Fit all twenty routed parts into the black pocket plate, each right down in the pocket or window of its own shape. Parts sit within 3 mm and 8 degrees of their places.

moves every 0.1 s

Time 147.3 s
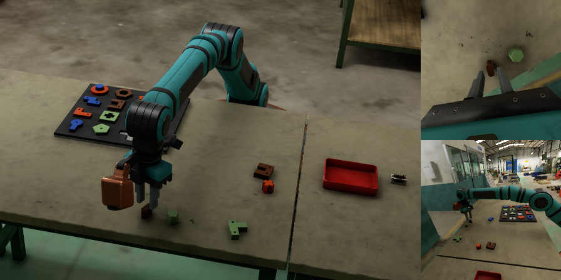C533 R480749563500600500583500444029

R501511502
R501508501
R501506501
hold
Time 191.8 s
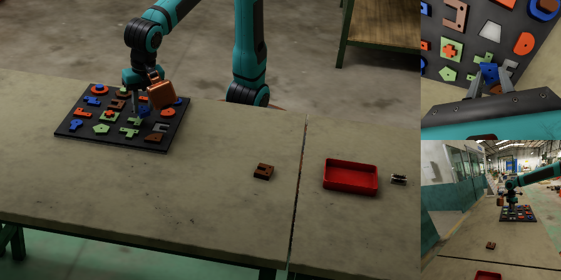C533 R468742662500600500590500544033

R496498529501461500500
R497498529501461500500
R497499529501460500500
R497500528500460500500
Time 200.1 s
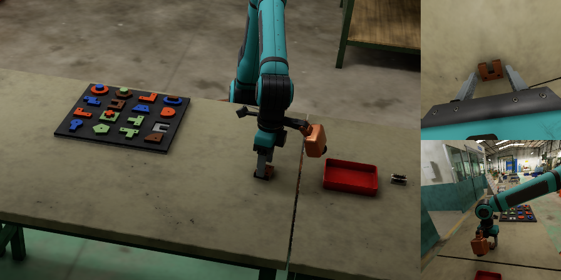C533 R554753613500600500534500594064

R500507501
R500504501500500500460
R500501501500500500460
R500500501500500500460
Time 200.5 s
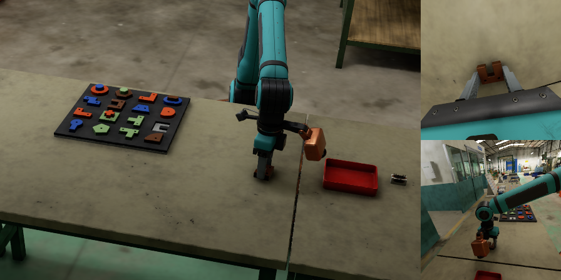C533 R554755613500600500534500594049

R500499501500500500490
R500498501500500500490
R500492501500500500490
R499484502500501500500
R493473505499508500500
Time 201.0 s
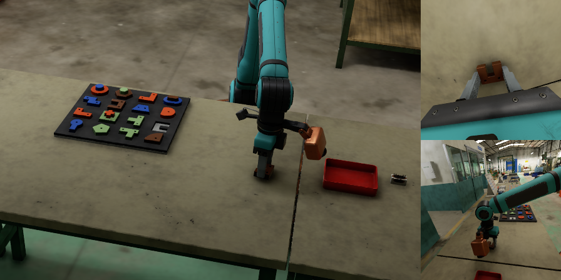C533 R554754613500600501535499594049

R486466509499516500500
R477467515500526500500
R471473519500533500500
R467482521500538500500
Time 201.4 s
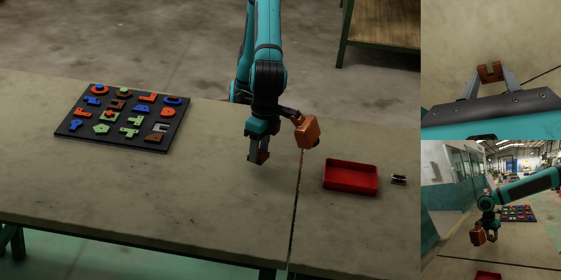C533 R548744616500600500556500583049

R465490522500540500500
R464495523500540500500
R464497523500540500500
R465498523500541501500
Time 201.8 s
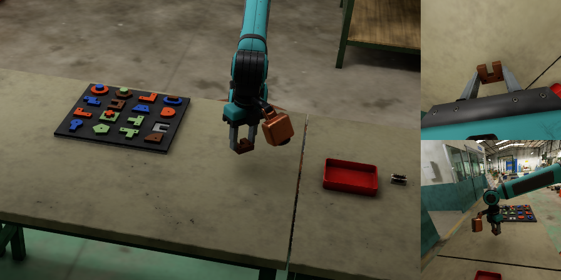C533 R537742623501600500586499551049

R465498523500541501500
R465498523500541501500
R465499523500540501500
R465499523500540501500
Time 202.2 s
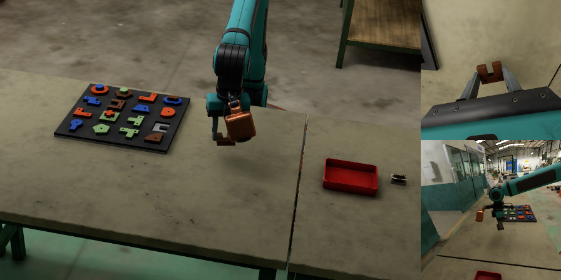C533 R526742630501600500600499507049

R465498523500540501500
R465499523500541500500
R465499523500541500500
R465498523500541501500
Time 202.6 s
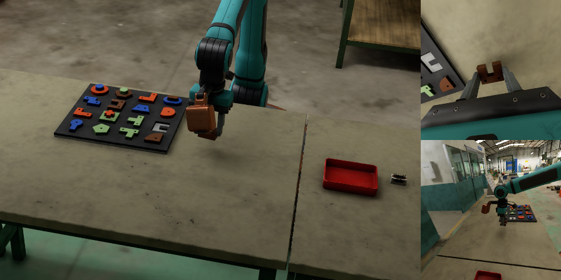C533 R514742638501600500593499463049

R465498523500541501500
R465499523500540501500
R465499523500540501500
R465498523500540501500
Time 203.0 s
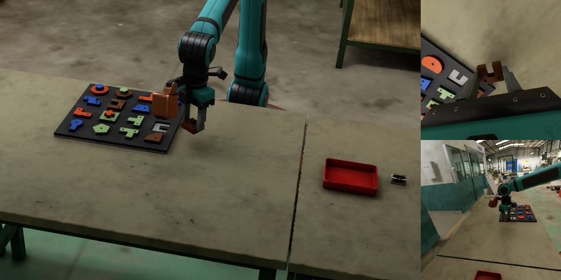C533 R503742645500600500567499426049

R465498523500541501500
R466499523500541500500
R466500523500541500500
R467503522501539500500
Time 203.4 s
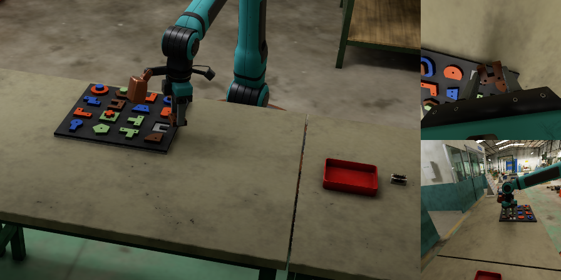C533 R492742652500600499527499404049

R468506521501537501500
R473512518501531501500
R479516515500525501500
R487518510500516500500
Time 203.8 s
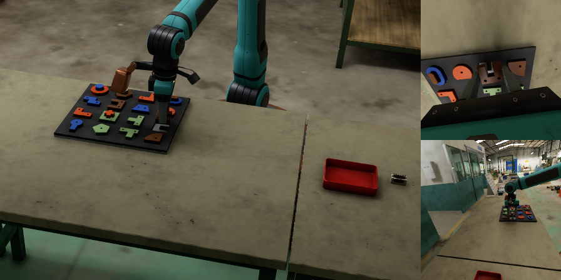C533 R483745658500600500490500400049

R493516506500509500500
R498511503
hold
hold
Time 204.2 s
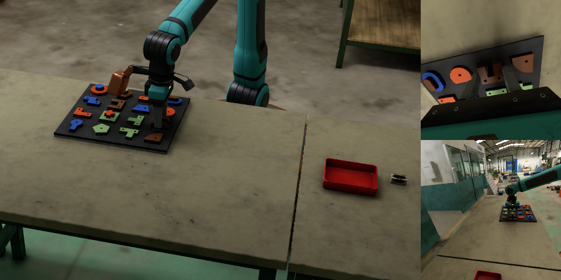C533 R481750659500600500482500402049

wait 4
R501498500
R502498500
hold
hold
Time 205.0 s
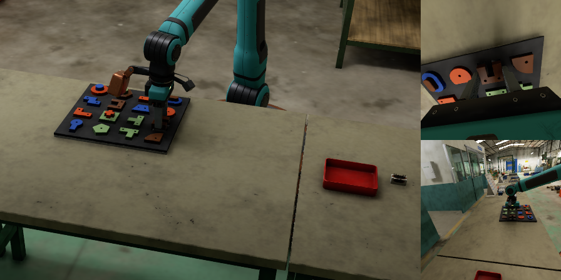C533 R481750659500600500482500402049

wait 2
R501500501
R501502501
R502504501
R501505501
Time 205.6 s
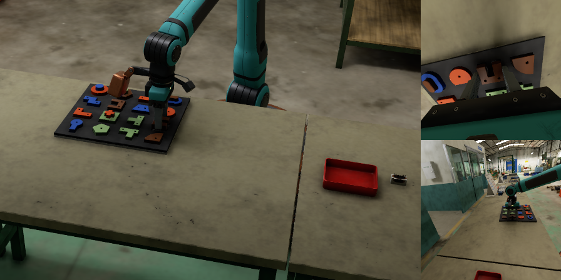C533 R481751659500600500482500402049

R501506501
R501506501
R501505501
hold
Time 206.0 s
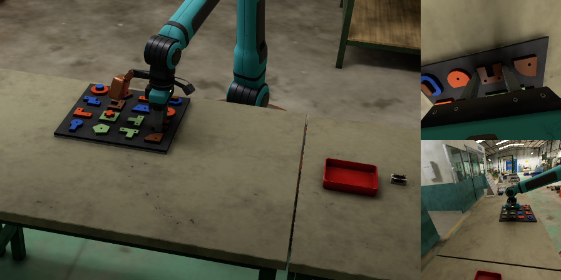C533 R481753659500600500482500402049

hold
R501500501500500501510
R501500501500500501507
hold
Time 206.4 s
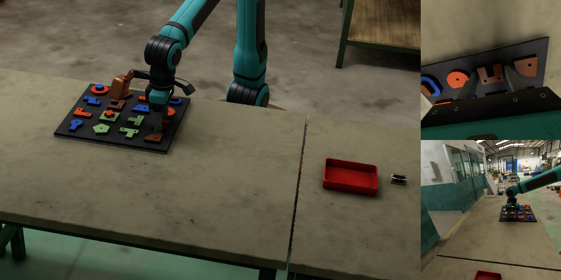C533 R481754659500600500482500402059

R501495501
R501488501
R498476502
R493463505500500500540
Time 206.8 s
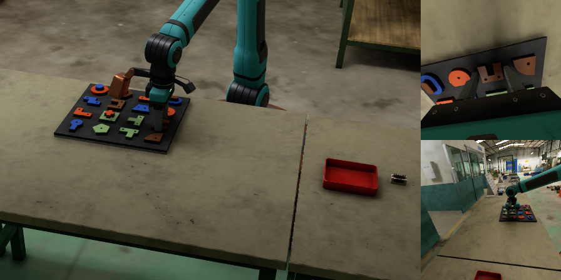C533 R481751659499600500482500402056

R483452510500500500540
R472446517500500500540
R462445523500500500533
R454448527
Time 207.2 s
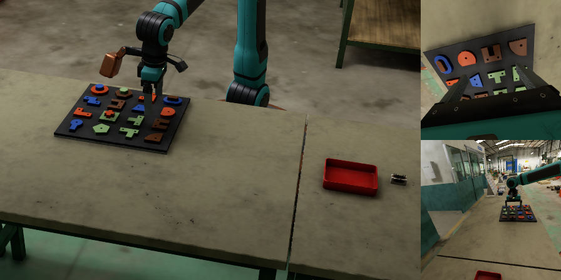C533 R473735664500600500482500402110

R451453529
R451457529
R455463527
R461469524
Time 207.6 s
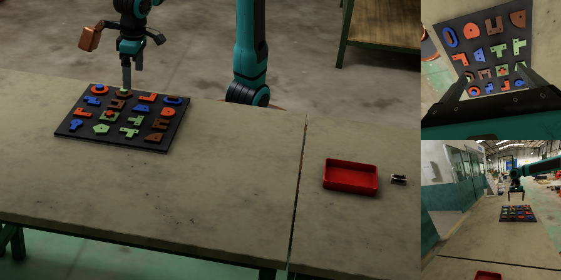C533 R458721673500600499483499402110

R469477519
R478484514
R487490509
R494494505
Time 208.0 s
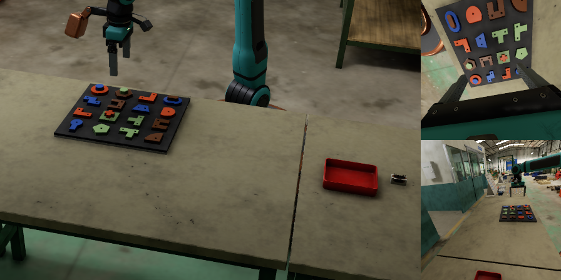C533 R449716677500600500483500402110

hold
hold
hold
hold
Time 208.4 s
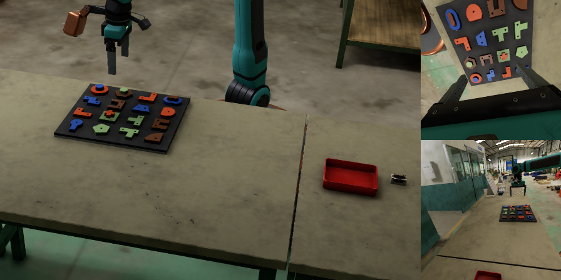C533 R449715678500600500483500402110

hold
hold
hold
hold
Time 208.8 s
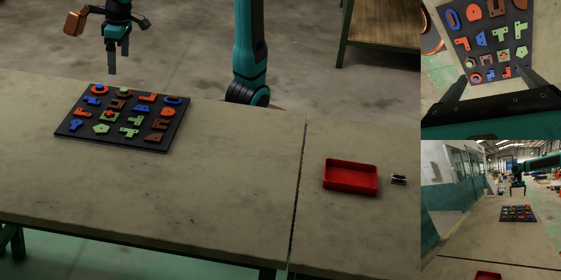C533 R449715678500600500482500402110

hold
hold
hold
hold
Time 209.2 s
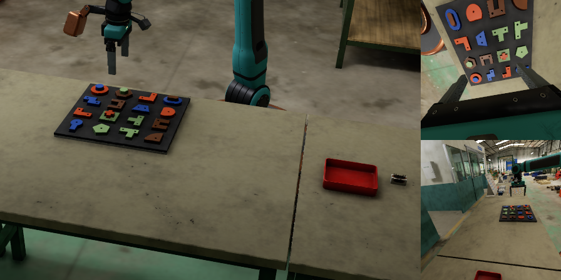C533 R449715678500600500482500402110

done
